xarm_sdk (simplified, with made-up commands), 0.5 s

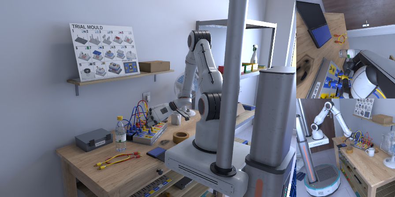R 576 -162 103, 72 0 -70, 4 100 4, 0, tips 23 50 154, 26 79 156, 9 64 89, -14 61 80, -31 59 73. Base. Camera -328 838 641, 65 -71 -25, -74 -68 0
arm.set_servo_cartesian([575.9, -162.1, 103.2, 176.7, 45.6, 175.3])
arm.set_gripper_position(0)
arm.move_thumb(22.8, 50.5, 154.3)
arm.move_index(26.4, 78.9, 155.6)
arm.move_middle(9.2, 63.6, 89.0)
arm.move_ring(-14.3, 61.2, 79.6)
arm.move_little(-31.1, 59.0, 72.7)
base.move(0.0, 0.0, 0.0)

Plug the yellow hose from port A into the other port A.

arm.set_servo_cartesian([595.9, -145.8, 95.6, 176.5, 41.1, 154.5])
arm.move_thumb(29.1, 80.8, 136.1)
arm.move_index(32.9, 52.0, 136.9)
arm.move_middle(9.2, 63.7, 89.7)
arm.move_ring(-14.5, 61.6, 79.2)
arm.move_little(-30.3, 58.4, 72.7)
